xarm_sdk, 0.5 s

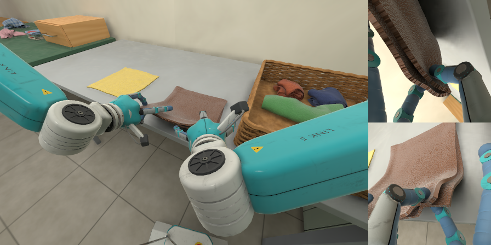R 401 18 83, 87 12 -47, -43 -25 -87, 1, tips 0 -8 120, 75 0 122, 0 6 119, -75 0 122. L 443 208 82, 88 -9 -46, -47 -10 -88, 2, tips 0 9 120, 85 0 117, 0 -7 119, -85 0 118. Base. Head 13 46. Camera 155 18 342, 68 15 -72, 22 -98 0
right.set_servo_cartesian([400.9, 18.4, 83.4, -118.5, -9.5, -77.4])
right.set_gripper_position(8)
right.move_thumb(0.0, -8.0, 119.9)
right.move_index(75.2, 0.0, 122.0)
right.move_middle(0.0, 6.5, 119.3)
right.move_ring(-75.3, 0.0, 122.1)
left.set_servo_cartesian([442.8, 207.7, 82.1, -118.0, -7.6, -92.0])
left.set_gripper_position(11)
left.move_thumb(0.0, 8.5, 120.2)
left.move_index(85.1, 0.0, 117.5)
left.move_middle(0.0, -6.6, 119.1)
left.move_ring(-84.6, 0.0, 117.8)
base.move(0.0, 0.0, 0.0)
head.move(12.6, 45.7)

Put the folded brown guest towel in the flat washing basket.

right.set_servo_cartesian([431.8, 5.1, 134.6, -126.4, -8.9, -74.8])
right.set_gripper_position(0)
right.move_thumb(0.0, 9.3, 107.2)
right.move_index(75.0, 0.0, 121.7)
right.move_middle(0.0, -18.6, 98.8)
right.move_ring(-75.0, 0.0, 122.2)
left.set_servo_cartesian([459.9, 198.3, 133.5, -125.7, -6.3, -88.8])
left.set_gripper_position(0)
left.move_thumb(0.0, -8.9, 107.7)
left.move_index(85.0, 0.0, 117.6)
left.move_middle(0.0, 17.9, 99.9)
left.move_ring(-84.9, 0.0, 117.8)
